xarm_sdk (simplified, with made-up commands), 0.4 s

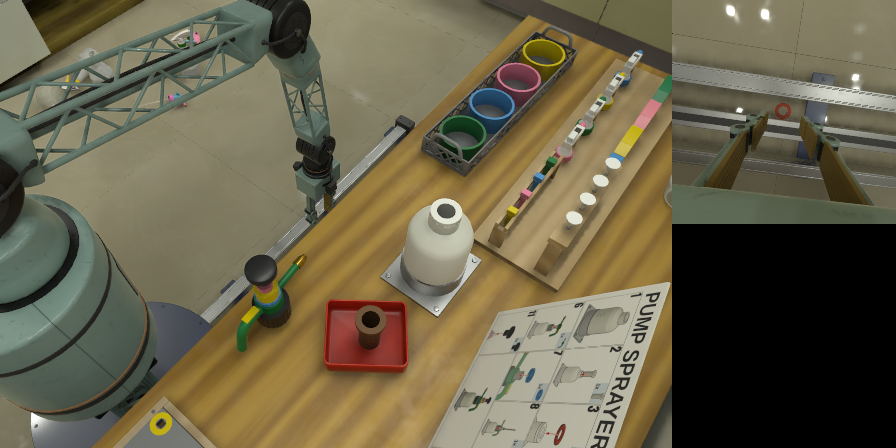R 771 38 126, 0 0 -100, 100 -1 0, 64. Base. Camera 21 -668 1597, 42 36 -83, 63 -78 -2
arm.set_servo_cartesian([770.8, 38.2, 126.4, 179.9, 0.1, 89.5])
arm.set_gripper_position(307)
base.move(0.0, 0.0, 0.0)

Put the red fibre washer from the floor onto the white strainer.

arm.set_servo_cartesian([771.2, 38.2, 120.5, 179.9, 0.1, 89.5])
base.move(-0.1, 0.0, 0.0)
